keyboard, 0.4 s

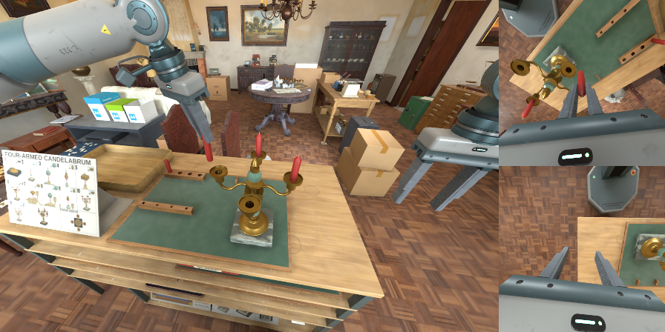R 391 297 260, 0 100 0, -96 0 28, 66. L -124 216 427, 20 96 20, -75 1 66, 19. Base. Camera 1444, 0 60 80, 100 0 0

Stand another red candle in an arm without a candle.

L> d13 f14 s14 e3 x5
